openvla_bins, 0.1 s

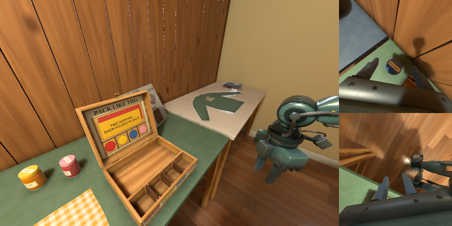R 288 181 375, -1 89 45, 3 45 -89, 36. L -900 283 265, -57 70 44, 11 -46 88, 88. Base. Camera 508, 0 -89 -46

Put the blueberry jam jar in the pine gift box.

128 128 128 128 128 128 83 127 131 130 128 128 128 205 128 128 128
